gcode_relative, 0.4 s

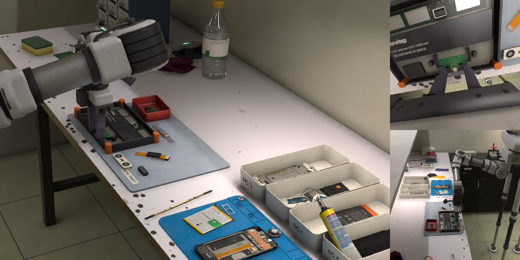R 600 314 826, 0 0 -100, 9 -100 0, 37. Camera 205 -1070 1596, 38 80 -47, 91 -41 5

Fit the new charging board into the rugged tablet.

G91 G1 X0.1 Y0.0 Z0.5 A0.0 B0.2 C0.0 S51.7
